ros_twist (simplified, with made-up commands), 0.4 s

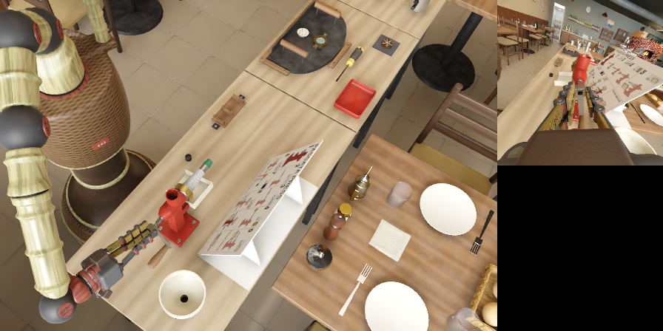R 626 -68 175, -18 95 -24, 90 26 35, 22. Base. Camera 1095 -172 1328, -35 35 -87, 63 77 5

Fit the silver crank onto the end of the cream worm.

twist: {linear: {x: -0.006, y: 0.023, z: 0.001}, angular: {x: 0.00, y: 0.00, z: 0.00}}
gripper: {position: 0.009}
cmd_vel: {linear: {x: 0.000, y: 0.000}, angular: {z: 0.000}}
